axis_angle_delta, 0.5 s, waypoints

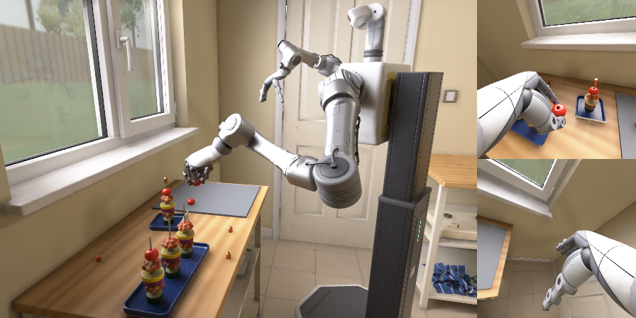R 559 -59 429, 0 0 -100, 100 0 0, 104, tips 9 -10 133, 25 112 135, 7 113 135, -11 113 131. L 366 593 208, 40 -15 -90, -33 -94 1, 15, tips 15 -28 134, 17 -69 135, 7 -48 67, -11 -47 60. Base. Camera -397 1192 536, 67 -70 -26, -73 -69 -1

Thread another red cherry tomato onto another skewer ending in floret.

right position: 0.0 0.0 0.0; rotation: -0.93 -0.35 -0.14 0.1
left position: -8.9 9.8 0.3; rotation: 0.08 0.05 1.00 7.0; gripper: 0.0; thumb: 0.1 -1.1 -0.3; index: 0.2 1.0 -0.3; middle: 0.0 0.0 0.0; ring: 0.0 0.1 0.0
base: 0.0 0.0 0.0
